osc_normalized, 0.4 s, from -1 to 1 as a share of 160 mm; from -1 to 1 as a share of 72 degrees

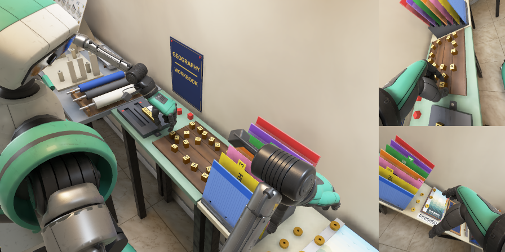R 380 -459 1093, 0 0 -100, 100 0 0, 96, tips 15 -12 123, 21 106 124, 4 106 125, -13 107 122, -28 104 102. L 439 122 869, 0 1 -100, -53 85 1, 11, tips 15 -28 124, 15 -65 125, 7 -43 74, -10 -40 66, -21 -39 59. Base. Camera 24 -621 1585, 44 63 -64, 82 -58 0

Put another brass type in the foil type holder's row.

[0.000, 0.000, 0.000, 0.000, 0.000, 0.000, -1.00, 0.000, 0.000, 0.000, 0.000, 0.000, 0.000, 0.000, 0.000, 0.000, 0.000, 0.000, 0.000, 0.000, 0.000, 0.000, -0.024, -0.305, -0.070, -0.002, 0.003, -0.213, 0.77, 0.000, 0.000, 0.000, 0.000, 0.000, 0.000, 0.000, 0.000, 0.000, 0.000, 0.000, 0.000, 0.000, 0.000, 0.000, 0.000, 0.000, 0.000]
